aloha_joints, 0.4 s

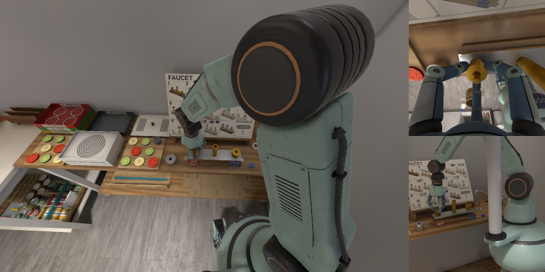R joints -29 24 115 -6 35 168, 375 214 90, 1 0 -100, -70 -72 -1, 34, tips 0 -25 146, 21 12 146, -23 13 146. Torso joints 289. Base. Camera 42 202 689, 56 -7 -82, -12 -99 0
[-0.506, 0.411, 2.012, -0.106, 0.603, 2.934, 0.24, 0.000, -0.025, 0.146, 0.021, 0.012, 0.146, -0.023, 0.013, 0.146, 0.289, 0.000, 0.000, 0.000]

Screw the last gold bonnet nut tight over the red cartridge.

[-0.506, 0.414, 2.014, -0.108, 0.600, 2.932, 0.30, 0.000, -0.029, 0.146, 0.024, 0.014, 0.146, -0.026, 0.014, 0.146, 0.289, 0.000, 0.000, 0.000]
